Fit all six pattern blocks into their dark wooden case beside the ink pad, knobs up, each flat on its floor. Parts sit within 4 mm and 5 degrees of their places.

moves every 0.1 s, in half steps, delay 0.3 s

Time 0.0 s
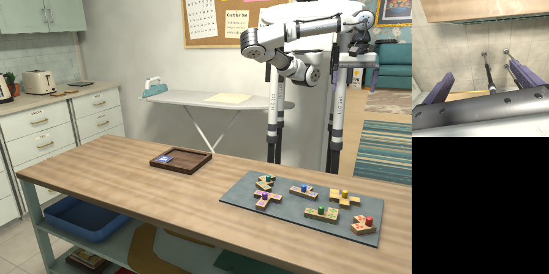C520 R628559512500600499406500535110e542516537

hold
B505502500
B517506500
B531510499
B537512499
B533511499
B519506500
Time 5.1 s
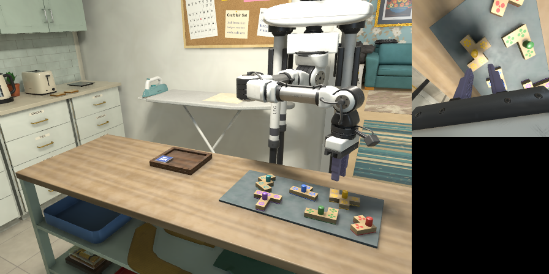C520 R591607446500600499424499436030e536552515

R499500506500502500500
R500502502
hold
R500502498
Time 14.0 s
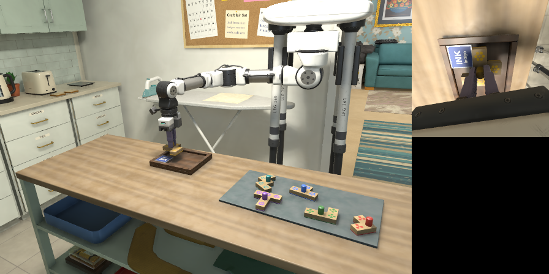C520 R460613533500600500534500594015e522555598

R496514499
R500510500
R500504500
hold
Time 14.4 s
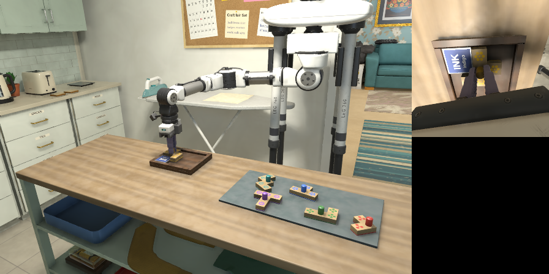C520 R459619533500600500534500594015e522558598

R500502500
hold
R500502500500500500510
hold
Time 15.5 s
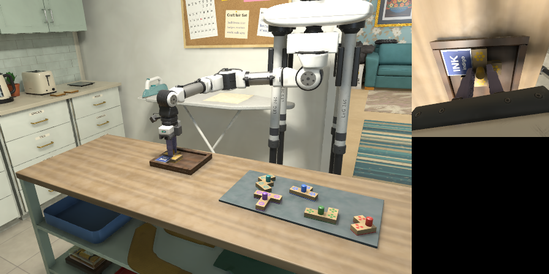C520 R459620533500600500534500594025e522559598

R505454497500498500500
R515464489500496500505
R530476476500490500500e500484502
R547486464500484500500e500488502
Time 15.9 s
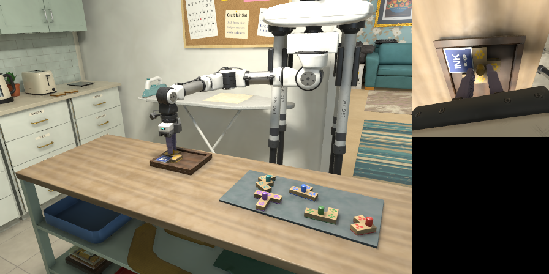C520 R459616533500600500534500594025e522557598

R569494450500478500500e498494500
R584500437500474498500e497500495
R594500430500472498500e496502489
R597500426500470498500e494498480
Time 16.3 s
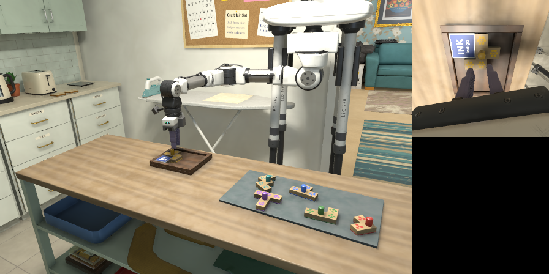C520 R465610528499600500527500596028e522553599

R599498427500468500500e493498478
R600500425500468500500e491500469
R600500425500468498500e489504460
R600500425500470498500e488504454
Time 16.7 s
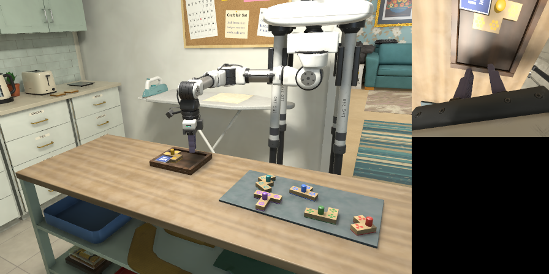C520 R481610517500600500510500599030e522553597

R599500427499470498500e486502445
R601500427498468500500e489500440
R599500427500468500500e490500430
R599500427500470500500e493500422
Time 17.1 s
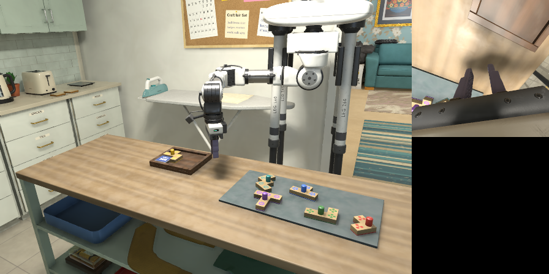C520 R505610499499600500485499599030e519553588

R599500427500470498500e495502417
R599500427500468498500e500502412
R600502425500468500500e505498407
R599504427498468500500e510502404
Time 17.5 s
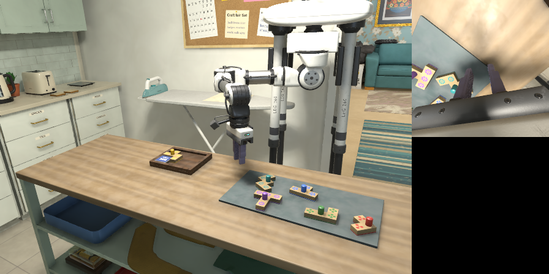C520 R526610484499600500463500593030e518553574

R599506427498470500500e517504401
R597508428500470500500e523504401
R587512434500472500500e525502409
R574512445500476500500
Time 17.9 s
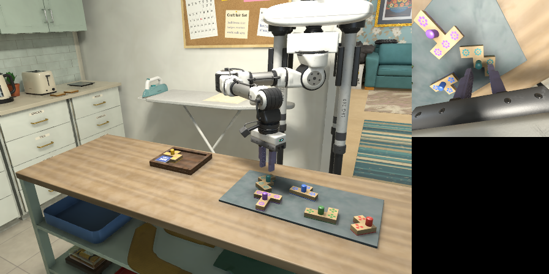C520 R547611469499600500443499582030e519553554

R552510463498484500500
R532508477499490498500
R515504489
R505502495
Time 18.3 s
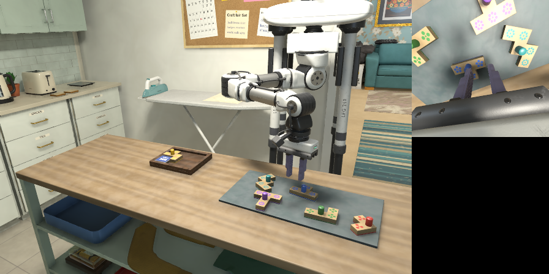C520 R564612457499600500429499570030e524554535

hold
hold
R498518500
R498534500
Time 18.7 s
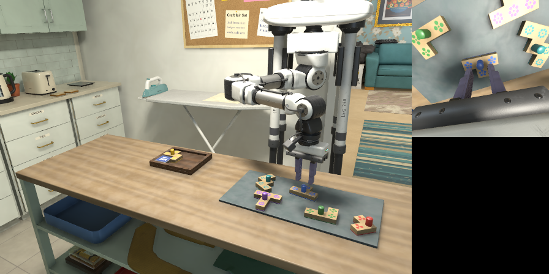C520 R570614452500600500425500566030e526555531

R500540500
R502532500500500502470
R500518500
R500506500
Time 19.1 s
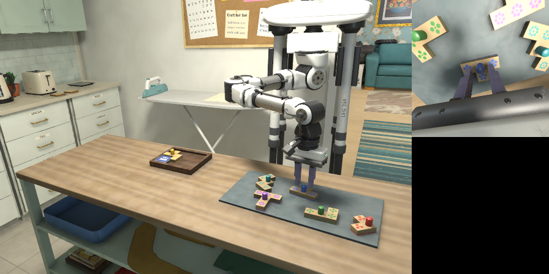C520 R570618452500600500425500566030e526557531

hold
hold
hold
R500496500
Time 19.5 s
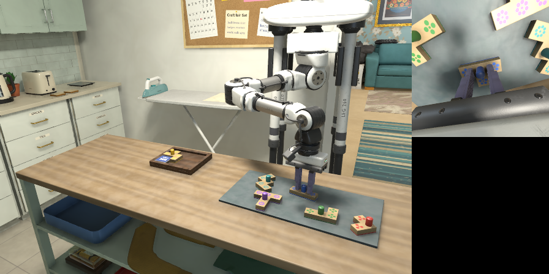C520 R570622452499600500425500566019e526559531

R500480500e500486498
R500462500e498472501
R493446503
R484440509500498498500
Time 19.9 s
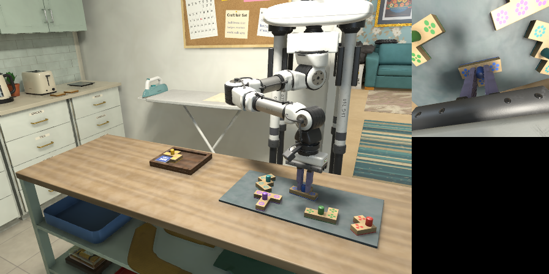C520 R570621452499600500425500566015e526559531

R467446519
R450464531500498500500
R428482543500496500500e477490564
R412494551502494500500e476490577
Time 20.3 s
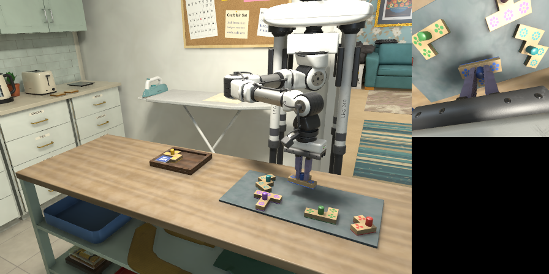C520 R568610453500600500424500565015e525554533

R402500559502494500500e479494583
R397502562500494500500e482506588
R395498562500496500500e486506585
R395500562500496500500e492500580
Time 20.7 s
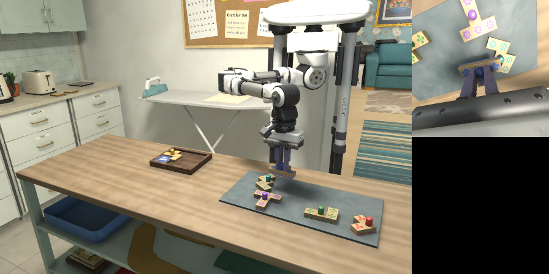C520 R552607463500600500422500563015e521551545

R395502564500494500500e495502573
R395500564500494500500e500500572
R395498562500494500500e502498564
R395500562e503502556
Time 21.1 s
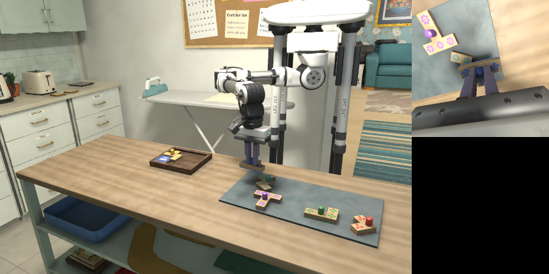C520 R530607476500600500420500560015e518552563

R393498561500494502500e505496550
R395502564501494502500e505502542
R395500562502494500500e506502536
R395502562500496500500e505502530
